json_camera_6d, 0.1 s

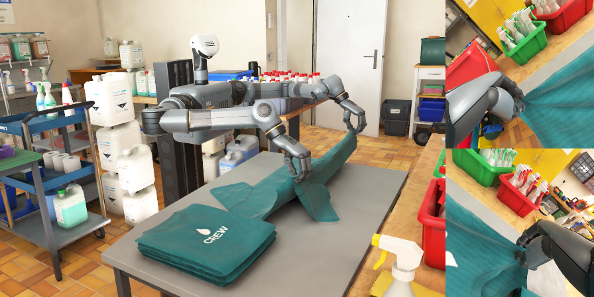R 227 85 1130, 5 96 29, 82 13 -55, 1, tips 18 43 121, 25 60 124, 6 61 124, -13 56 121. L 564 -78 1594, 5 96 29, -82 -13 56, 1, tips 17 -44 121, 25 -60 124, 6 -61 124, -13 -56 121. Base. Camera 597, -6 -95 -29
{"right": {"position": [0.227, 0.085, 1.130], "rotation": [0.563, -0.266, 0.782, 0.825, 0.125, -0.552], "gripper": 0.001, "thumb": [0.018, 0.043, 0.121], "index": [0.025, 0.060, 0.124], "middle": [0.006, 0.061, 0.124], "ring": [-0.013, 0.056, 0.121]}, "left": {"position": [0.564, -0.078, 1.594], "rotation": [-0.571, 0.267, -0.776, -0.819, -0.128, 0.559], "gripper": 0.001, "thumb": [0.017, -0.044, 0.121], "index": [0.025, -0.060, 0.124], "middle": [0.006, -0.061, 0.124], "ring": [-0.013, -0.056, 0.121]}, "base": [0.000, 0.000, 0.000]}

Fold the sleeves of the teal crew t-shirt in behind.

{"right": {"position": [0.223, 0.064, 1.125], "rotation": [0.564, -0.266, 0.782, 0.825, 0.127, -0.551], "gripper": 0.000, "thumb": [0.021, 0.068, 0.108], "index": [0.024, 0.044, 0.117], "middle": [0.006, 0.052, 0.120], "ring": [-0.013, 0.056, 0.121]}, "left": {"position": [0.560, -0.098, 1.590], "rotation": [-0.571, 0.267, -0.777, -0.820, -0.129, 0.558], "gripper": 0.000, "thumb": [0.021, -0.069, 0.108], "index": [0.024, -0.043, 0.117], "middle": [0.006, -0.052, 0.120], "ring": [-0.014, -0.057, 0.121]}, "base": [0.000, 0.000, 0.000]}
